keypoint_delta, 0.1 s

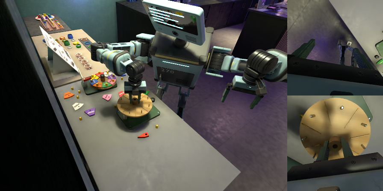R -21 606 653, 0 100 0, 100 0 9, 33. L 446 475 524, 0 100 0, -95 0 32, 110. Base. Camera 740, 3 65 76, 100 -5 0

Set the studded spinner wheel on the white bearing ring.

R531508531514500498490500503 L500500500 B500500500
